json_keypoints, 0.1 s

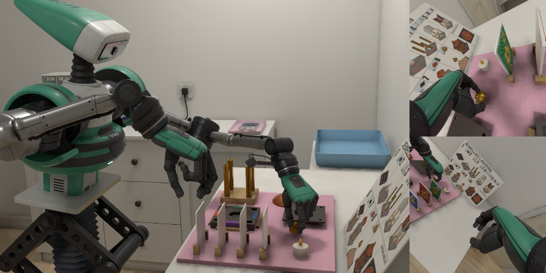R 440 -345 264, -1 0 -100, 97 26 0, 24, tips 15 27 124, 23 66 125, 6 66 125, -10 40 66, -22 39 60. L 616 20 37, -1 -1 -100, -63 77 0, 14, tips 15 -25 124, 15 -64 125, 7 -45 63, -10 -43 56, -22 -42 51. Base. Camera 700 -1192 585, -25 94 -24, 97 25 -4
{"right": {"points": [440.9, -345.7, 384.3, 419.1, -350.9, 264.4, 461.4, -339.7, 264.2], "thumb": [15.1, 27.2, 124.3], "index": [23.4, 66.1, 124.9], "middle": [6.0, 65.9, 125.4], "ring": [-10.0, 39.8, 66.5], "little": [-21.5, 39.4, 60.0]}, "left": {"points": [616.8, 21.2, 157.4, 604.7, 33.7, 37.4, 626.4, 7.1, 37.4], "thumb": [14.9, -25.1, 124.4], "index": [15.2, -64.0, 125.1], "middle": [6.6, -44.9, 62.7], "ring": [-10.4, -43.3, 55.5], "little": [-22.0, -42.1, 50.9]}, "base": [0.0, 0.0, 0.000]}

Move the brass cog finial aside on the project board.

{"right": {"points": [440.7, -345.5, 384.4, 418.7, -350.8, 264.5, 461.5, -339.4, 264.3], "thumb": [15.1, 27.4, 124.3], "index": [23.9, 66.6, 124.7], "middle": [6.0, 66.1, 125.5], "ring": [-10.0, 39.8, 66.6], "little": [-21.3, 39.4, 60.1]}, "left": {"points": [616.8, 20.3, 154.0, 609.3, 28.3, 34.1, 622.2, 12.6, 33.9], "thumb": [16.0, -38.6, 121.4], "index": [17.1, -51.5, 121.4], "middle": [6.5, -44.7, 62.8], "ring": [-10.6, -43.7, 55.3], "little": [-21.6, -42.1, 50.9]}, "base": [0.2, -0.1, 0.000]}
